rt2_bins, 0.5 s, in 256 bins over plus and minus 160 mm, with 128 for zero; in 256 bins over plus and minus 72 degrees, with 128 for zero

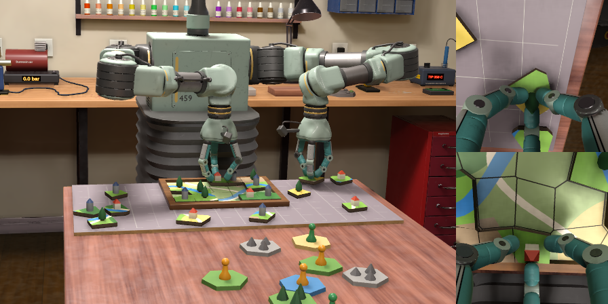R 317 12 791, 1 0 -100, -47 -88 -1, 32, tips 0 -24 146, 21 12 146, -20 11 146. L 317 265 790, 0 0 -100, -83 -56 0, 11, tips 0 14 146, 12 -6 146, -12 -7 146. Base. Camera 2166 -373 1299, -95 21 -23, 21 98 3

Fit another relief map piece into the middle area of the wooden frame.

0 141 106 152 128 128 137 191 128 128 128 128 128 128 127 129 128 135 86 161 128 128 173 255 128 127 127 127 129 127 129 129 127 128 128 128
